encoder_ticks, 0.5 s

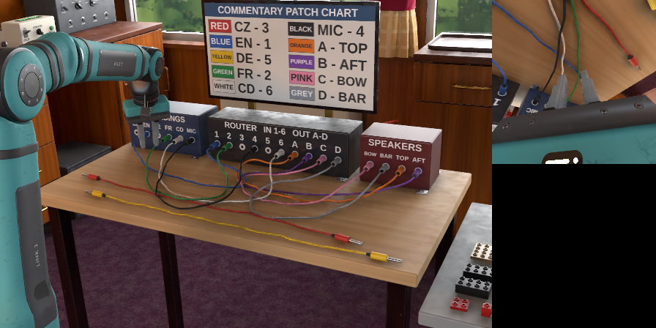R joints -30 3 101 8 65 -39, 621 351 103, 10 20 -97, -91 41 -1, 24. Camera -293 -977 648, 64 68 -36, 71 -70 -5
1710,2079,3199,2137,2792,1610,24

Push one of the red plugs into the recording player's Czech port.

1593,2075,3220,2175,2806,1424,24
